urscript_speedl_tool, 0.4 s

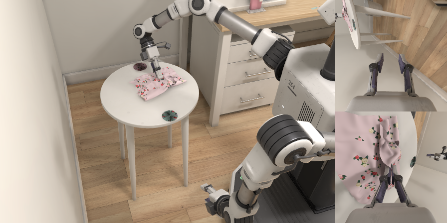R -37 1001 1270, 35 71 -61, 35 -71 -61, 2. L 138 1040 668, -30 62 72, 32 78 -54, 40. Camera 1662, 0 70 72, 100 0 0

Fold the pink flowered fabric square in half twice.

speedl(in_tool([0.000, 0.038, -0.055, 0.12, 0.00, 0.00]), a=5) # right
rq_move(255) # right
speedl(in_tool([0.000, 0.000, 0.000, 0.00, 0.00, 0.00]), a=5) # left
rq_move(149) # left
